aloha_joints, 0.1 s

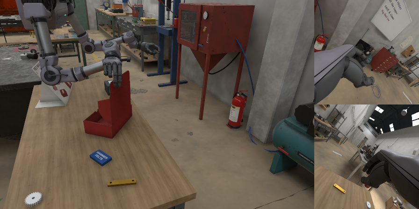R joints 1 14 106 -59 -94 70, 390 -510 1106, 1 -59 -81, 12 -80 59, 15, tips 15 32 124, 22 62 125, 5 62 125, -11 40 66, -27 37 59. L joints 15 11 92 63 -45 30, 630 177 1077, 27 -93 -26, -96 -29 1, 44, tips 15 -17 124, 23 -76 125, 5 -76 125, -11 -40 66, -27 -38 60. Torso joints 598. Base. Camera 442 -1378 1447, 12 88 -45, 99 -13 1
[0.263, 0.192, 1.600, 1.107, -0.790, 0.532, 0.46, 0.015, -0.017, 0.124, 0.023, -0.076, 0.125, 0.005, -0.076, 0.125, -0.011, -0.040, 0.066, -0.027, -0.038, 0.060, 0.009, 0.252, 1.856, -1.023, -1.647, 1.229, 0.15, 0.015, 0.032, 0.124, 0.022, 0.062, 0.125, 0.005, 0.062, 0.125, -0.011, 0.040, 0.066, -0.027, 0.037, 0.059, 0.598, 0.000, 0.000, 0.000]

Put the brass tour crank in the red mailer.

[0.263, 0.192, 1.600, 1.106, -0.790, 0.532, 0.46, 0.015, -0.017, 0.124, 0.023, -0.077, 0.125, 0.005, -0.076, 0.125, -0.011, -0.040, 0.066, -0.027, -0.038, 0.059, 0.052, 0.370, 1.775, -0.830, -1.550, 1.250, 0.16, 0.015, 0.032, 0.124, 0.022, 0.062, 0.125, 0.005, 0.061, 0.125, -0.011, 0.040, 0.066, -0.027, 0.037, 0.059, 0.598, 0.000, 0.000, 0.000]
